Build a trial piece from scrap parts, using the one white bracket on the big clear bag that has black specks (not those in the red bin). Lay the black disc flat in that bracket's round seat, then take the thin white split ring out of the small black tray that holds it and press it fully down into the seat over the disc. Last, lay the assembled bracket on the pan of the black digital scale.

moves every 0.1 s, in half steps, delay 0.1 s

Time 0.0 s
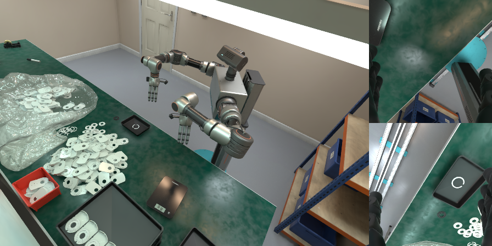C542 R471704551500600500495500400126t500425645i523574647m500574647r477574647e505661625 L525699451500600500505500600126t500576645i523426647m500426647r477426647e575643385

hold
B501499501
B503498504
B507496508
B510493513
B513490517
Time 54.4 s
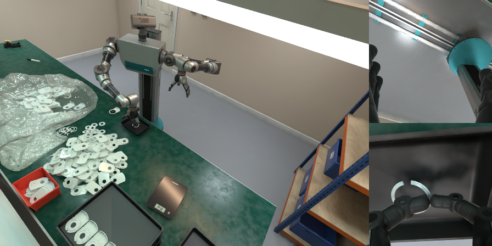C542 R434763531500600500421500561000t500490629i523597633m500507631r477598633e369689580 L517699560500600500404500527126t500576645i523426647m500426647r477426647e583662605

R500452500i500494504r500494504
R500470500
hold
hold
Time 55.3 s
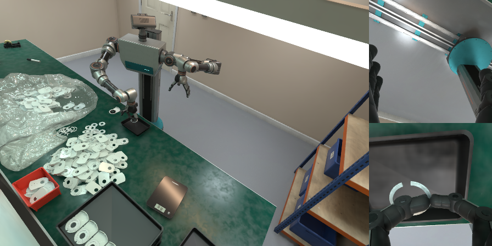C542 R428756535500600500421500561000t500490629i523592637m500507631r477592637e356685580 L517699560500600500404500527126t500576645i523426647m500426647r477426647e583663605

R419498552502502499500i500501499r500501499
R415498553i500501499r500501499
R413498554
R414500556
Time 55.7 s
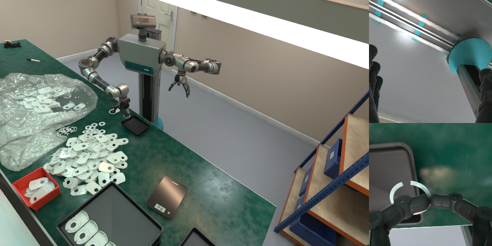C542 R410755546500600499421501562000t500490629i523593636m500507631r477593637e335684585 L517699560500600500404500527126t500576645i523426647m500426647r477426647e583663605

R418506554503502501500r500501499
R421512551
R425518545i500501499
R434524542
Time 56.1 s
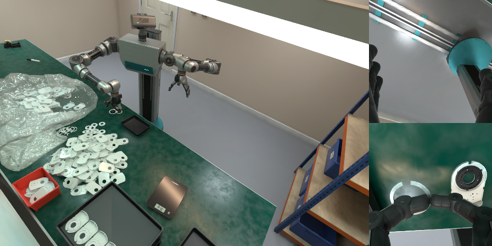C542 R393757557500600499422501563000t500490629i523594636m500507631r477594636e317684595 L517699560500600500404500527126t500576645i523426647m500426647r477426647e583663605

R443526536
R452524531
R460522526
R469518520
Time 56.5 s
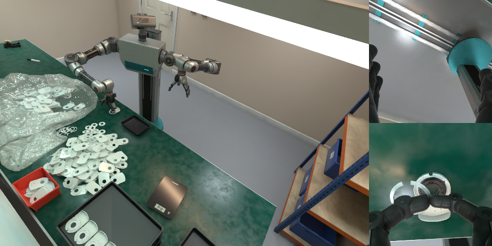C542 R381762565500600500422500563000t500490629i523594635m500507631r477594635e308686602 L517699560500600500404500527126t500576645i523426647m500426647r477426647e583663605

R481510511
hold
hold
hold
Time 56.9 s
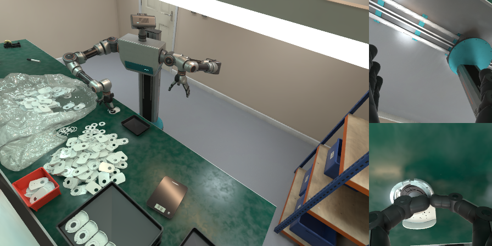C542 R377764567500600500422500563000t500490629i523594635m500507631r477594635e306687604 L517699560500600500404500527126t500576645i523426647m500426647r477426647e583662605

R507506506
R509514512
R509518512
R508516510
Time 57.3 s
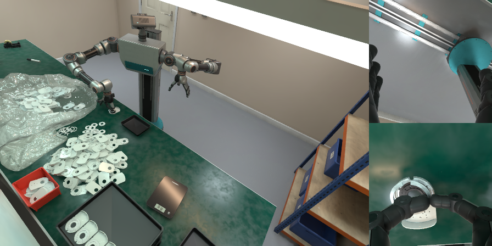C542 R379766568500600500422500563000t500490629i523594635m500507631r477594635e307688604 L517699560500600500404500527126t500576645i523426647m500426647r477426647e583662605

R505514507
R501512502
R500506500
hold
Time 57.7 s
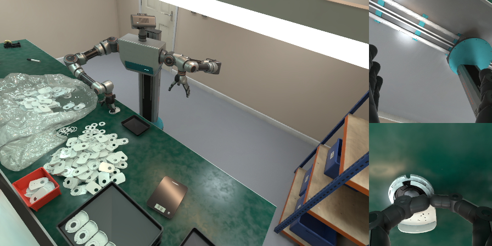C542 R379769569500600500422500563000t500490629i523594635m500507631r477594635e307690604 L517699560500600500404500527126t500576645i523426647m500426647r477426647e583662605

hold
Rt500501500m500498499
Rt500501500m500499500
Rt500499500m500501500
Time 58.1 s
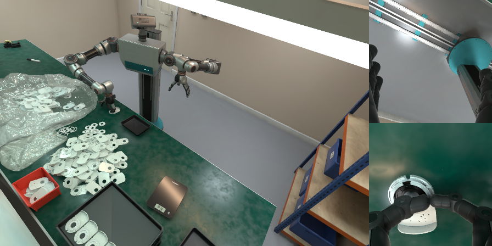C542 R380769569500600500422500563000t500490629i523594635m500507631r477594635e307690604 L517699560500600500404500527126t500576645i523426647m500426647r477426647e583662605

Rt500498500m500502500
Rt500497500m500504500
Ri500504497m500504500r500504497
Ri500506496r500506496
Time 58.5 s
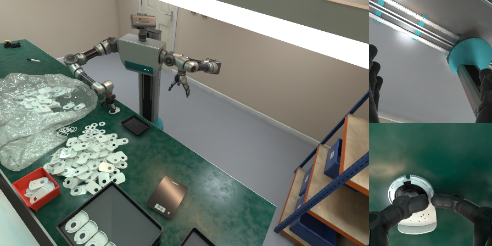C542 R380769569500600500422500563004t500488629i523595635m500510631r477595635e307690604 L517699560500600500404500527126t500576645i523426647m500426647r477426647e583662605

Ri500506496r500506496
Ri500504497r500505496
Ri500502498
hold
Ri500501499
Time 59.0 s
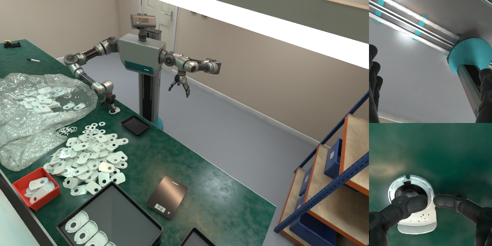C542 R380769569500600500422500563006t500487629i523601630m500511631r477602630e307690604 L517699560500600500404500527126t500576645i523426647m500426647r477426647e583662605

Ri500503497
R500496500t500495500m500505500
R500488500t500489500i500503497m500511500
R504482499t500486500m500514500
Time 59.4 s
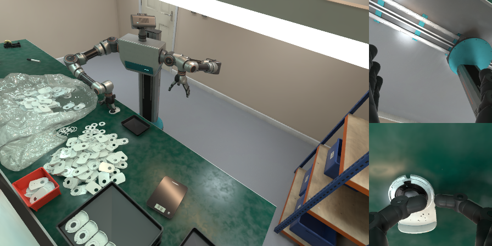C542 R380768569500600500422500563014t500483629i523601631m500515631r477602629e307689604 L517699560500600500404500527126t500576645i523426647m500426647r477426647e583662605

R507482495e504484492
R510484492
R514486491
R517488489t500498500m500501499
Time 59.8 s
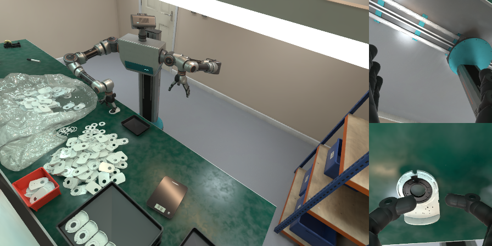C542 R382764568500600500422500563034t500473629i523600631m500526631r477602629e308687602 L517699560500600500404500527126t500576645i523426647m500426647r477426647e583662605

R517490487
R514494491
R507496495
hold
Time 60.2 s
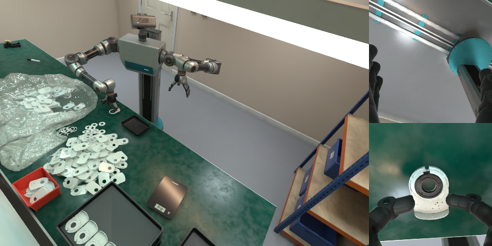C542 R384763566500600500422500563036t500472629i523600631m500526630r477602629e311686600 L517699560500600500404500527126t500576645i523426647m500426647r477426647e583662605

hold
hold
R500516500
R500532500
R500532500
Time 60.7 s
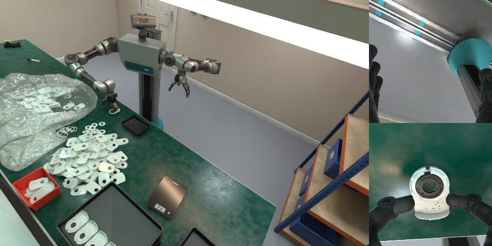C542 R384765566500600500422500563036t500472629i523600631m500526630r477602629e311688600 L517699560500600500404500527126t500576645i523426647m500426647r477426647e583662605

R498524501
R500516500
R501514502
R501514502
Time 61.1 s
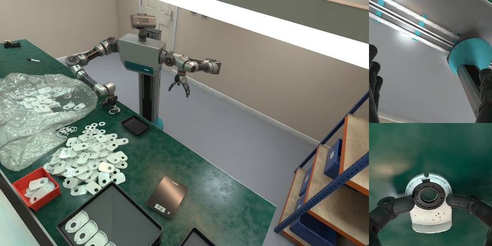C542 R384769566500600500422500563036t500472629i523600631m500526630r477602629e312690600 L517699560500600500404500527126t500576645i523426647m500426647r477426647e583662605

R500518500m500501501
R498522501m500501502
R498524501t500499502m500501503
Ri500502498
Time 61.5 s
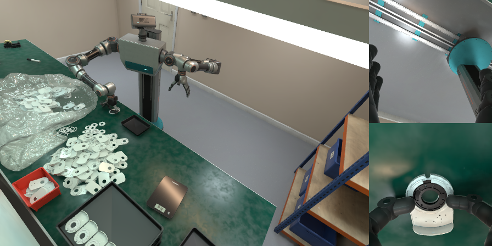C542 R385770566500600500422500563035t500473627i523600631m500526628r477602629e312691600 L517699560500600500404500527126t500576645i523426647m500426647r477426647e583662605

Rt500502501i500501499m500497501r500498502
Rt500505501i500498502m500493500r500494505
Rt500506500i500495504m500490499
Ri500493505m500492499r500494505
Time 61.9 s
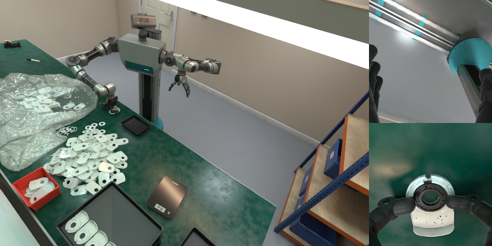C542 R385770566500600500422500563033t500474626i523598633m500525627r477598633e312691600 L517699560500600500404500527126t500576645i523426647m500426647r477426647e583662605

R497522503i500493506r500494505
R500524500t500501502m500495501r500494505
Rt500496504m500505504
Rt500494505i500494504m500508505r500496503
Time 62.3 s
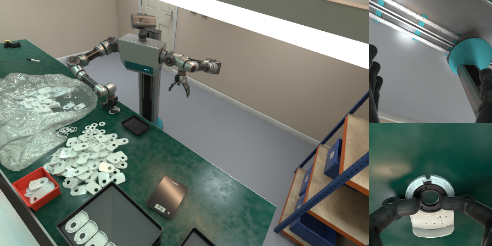C542 R385771566499600500422499563022t500479624i523598634m500518626r477597634e312691600 L517699560500600500404500527126t500576645i523426647m500426647r477426647e583662605

Ri500498502r500499500
Ri500499500r500501499
R498520501i500500499r500503497
R498508501i500501499r500504497
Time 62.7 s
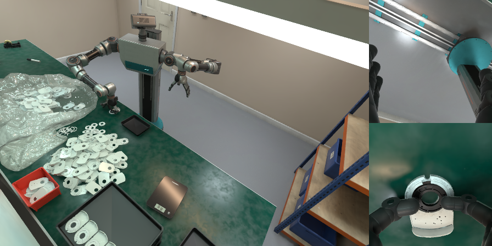C542 R384771566499600501422499563024t500478624i523597633m500520626r477597634e312691600 L517699560500600500404500527126t500576645i523426647m500426647r477426647e583662605

R498496501
R498482501i500502499
R500468500m500503502
R502464499i500504497r500503497
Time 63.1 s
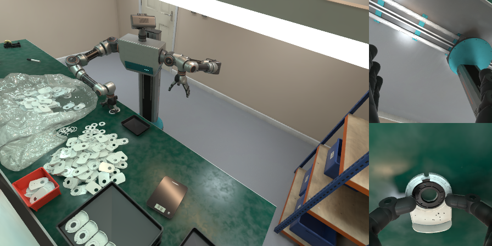C542 R384767566500600500422500563034t500473629i523600632m500525630r477600632e311689600 L517699560500600500404500527126t500576645i523426647m500426647r477426647e583662605

R500470500m500501500
R500484500t500499500r500503497
Rr500504496
Rr500504496
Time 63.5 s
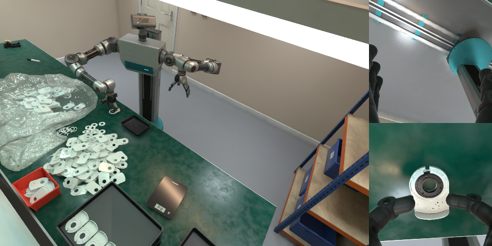C542 R384763566500600500422500563036t500472629i523602629m500526630r477600632e311687600 L517699560500600500404500527126t500576645i523426647m500426647r477426647e583662605

R500500500r500503497
Rt500500501r500504497
Rt500495506i500496503m500506506r500500499
Rt500482515i500487510m500520515r500491507
Rt500467517i500479514m500536516r500479513
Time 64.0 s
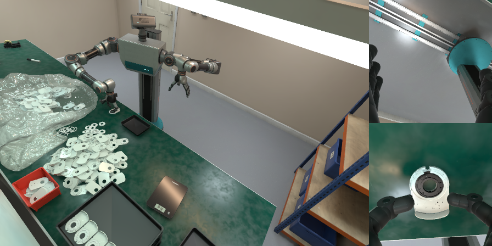C542 R384763566500600500422500563049t500467635i523598633m500534638r477598633e311687600 L517699560500600500404500527126t500576645i523426647m500426647r477426647e583662605

R500500500t500459510i500477513m500539509r500476514
Rt500472504i500483509r500482509
Rt500481498m500513499
hold
